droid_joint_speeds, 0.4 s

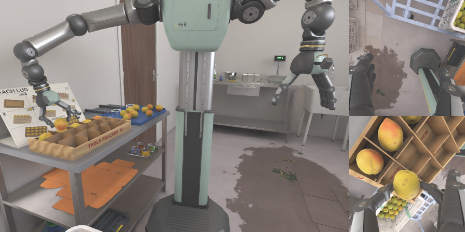R joints 39 76 -66 68 -74 12 -47, 333 -580 139, -17 25 -95, -55 78 30, 49, tips 0 -35 145, 23 87 141, 0 32 146, -23 78 145. L joints -44 130 17 120 -47 9 -125, 432 364 304, 0 0 -100, 0 -100 0, 126, tips 0 76 145, 23 -74 147, 0 -74 147, -23 -74 147. Torso joints 936. Base. Camera 1098 89 421, -95 -17 -27, -18 98 2

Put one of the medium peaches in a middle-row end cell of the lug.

[0.02, -0.03, 0.00, -0.05, -0.03, -0.01, -0.03, 0.73, 0.000, 0.000, 0.000, 0.000, 0.000, 0.000, 0.000, 0.000, 0.000, 0.000, 0.000, 0.000, 0.00, 0.00, 0.00, 0.00, 0.00, 0.00, 0.00, 0.00, 0.000, 0.000, 0.000, 0.000, 0.000, 0.000, 0.000, 0.000, 0.000, 0.000, 0.000, 0.000, 0.000, 0.000, 0.000, 0.000]
